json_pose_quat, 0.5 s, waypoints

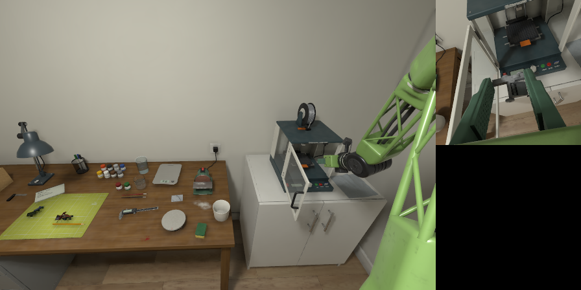R 795 -115 396, 78 18 -60, 23 -97 0, 43. Base. Camera 26 214 906, 83 18 -53, 21 -98 0
{"arm": {"position": [0.795, -0.115, 0.396], "rotation": [0.051, -0.889, -0.102, -0.445], "gripper": 0.043}, "base": [0.000, 0.000, 0.000]}

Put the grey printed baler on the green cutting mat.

{"arm": {"position": [0.787, -0.113, 0.404], "rotation": [0.054, -0.889, -0.105, -0.443], "gripper": 0.033}}
